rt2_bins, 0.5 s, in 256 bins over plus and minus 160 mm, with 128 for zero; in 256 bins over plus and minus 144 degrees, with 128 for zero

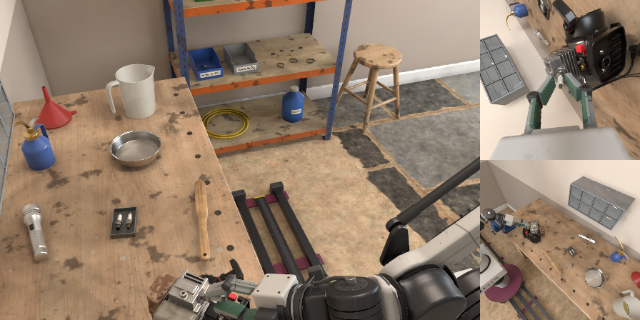R 499 -139 185, 65 -59 -47, -24 42 -87, 20. Camera 583 284 863, -22 -73 -65, -96 29 0

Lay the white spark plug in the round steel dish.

0 128 128 128 172 109 93 214
